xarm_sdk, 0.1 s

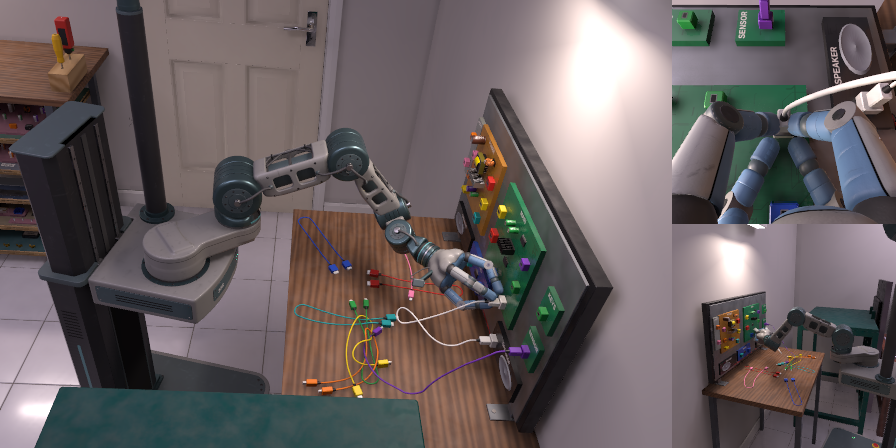R 788 27 188, 83 -56 -1, 39 59 -71, 17, tips 0 -17 156, 17 0 156, 0 19 157, -20 0 157. Base. Camera 528 -918 1068, -9 78 -62, 98 18 9
arm.set_servo_cartesian([788.2, 27.2, 188.1, -90.9, 45.0, -124.5])
arm.set_gripper_position(90)
arm.move_thumb(0.0, -16.7, 155.8)
arm.move_index(16.7, 0.0, 155.7)
arm.move_middle(0.0, 19.4, 157.2)
arm.move_ring(-20.0, 0.0, 157.3)
base.move(0.0, 0.0, 0.0)

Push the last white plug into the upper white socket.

arm.set_servo_cartesian([792.4, 28.3, 187.0, -90.8, 45.1, -123.4])
arm.set_gripper_position(9)
arm.move_thumb(0.0, -4.7, 149.8)
arm.move_index(-3.3, 0.0, 144.7)
arm.move_middle(0.0, 19.7, 157.3)
arm.move_ring(-20.3, 0.0, 157.4)
